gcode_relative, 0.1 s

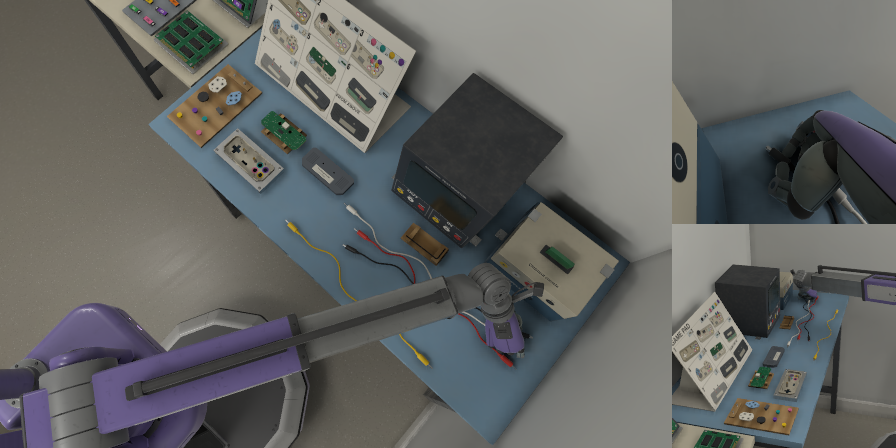R 678 -546 -4, 41 -30 -86, -74 -67 -12, 0, tips 18 35 103, 19 58 103, 7 34 82, -9 30 74, -17 31 64. Base. Camera 370 -277 1056, 22 21 -95, 64 -77 -2

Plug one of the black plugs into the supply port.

M100 (middle) 0.0 0.5 -0.9
M100 (ring) -0.2 -0.4 -1.5
